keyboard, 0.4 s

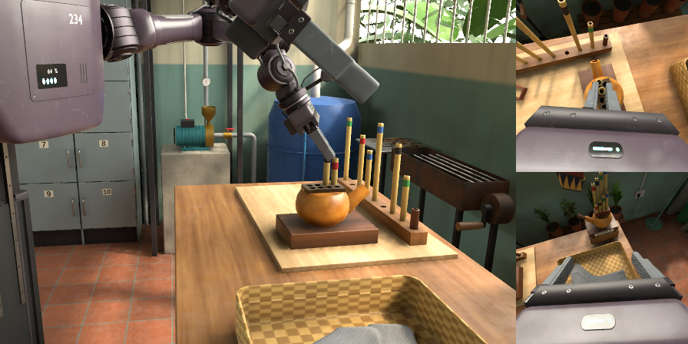R 85 30 445, 76 65 -6, -8 -1 -100, 110. L 158 229 1036, 57 82 -8, -14 0 -99, 13. Base. Camera 431, 0 26 97, 100 -1 0

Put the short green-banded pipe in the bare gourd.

L> z10
